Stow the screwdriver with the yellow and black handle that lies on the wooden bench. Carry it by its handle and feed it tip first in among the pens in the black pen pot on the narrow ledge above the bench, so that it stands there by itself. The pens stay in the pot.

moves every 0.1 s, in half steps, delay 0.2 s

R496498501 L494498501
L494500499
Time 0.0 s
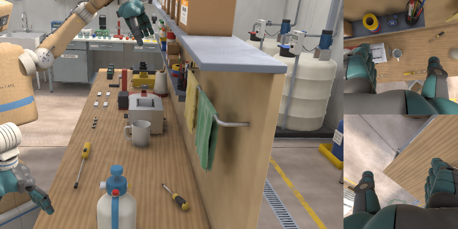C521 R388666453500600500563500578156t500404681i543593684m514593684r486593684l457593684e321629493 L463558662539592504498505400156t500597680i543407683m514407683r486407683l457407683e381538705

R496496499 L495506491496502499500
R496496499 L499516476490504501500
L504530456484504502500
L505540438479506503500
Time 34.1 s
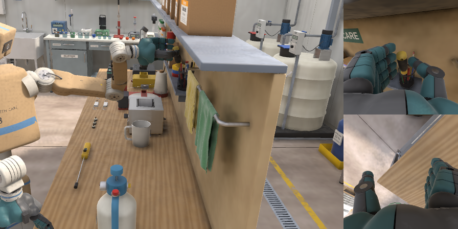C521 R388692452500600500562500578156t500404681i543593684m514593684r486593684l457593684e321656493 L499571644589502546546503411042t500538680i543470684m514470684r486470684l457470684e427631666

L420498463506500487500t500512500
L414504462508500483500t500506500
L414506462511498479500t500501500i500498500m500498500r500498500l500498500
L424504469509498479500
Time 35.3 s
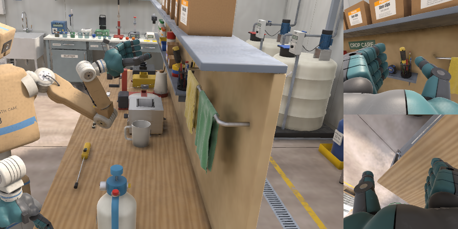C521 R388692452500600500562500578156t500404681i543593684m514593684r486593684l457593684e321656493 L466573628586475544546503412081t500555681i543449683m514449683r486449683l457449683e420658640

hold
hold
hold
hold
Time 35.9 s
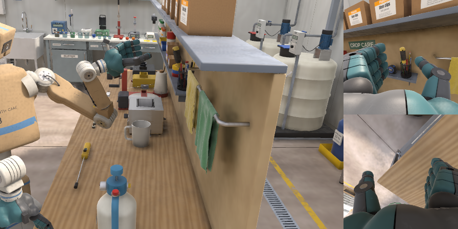C521 R388692452500600500563500578156t500404681i543593684m514593684r486593684l457593684e321656493 L466573628586475544547503412081t500555681i543449683m514449683r486449683l457449683e420658640

done
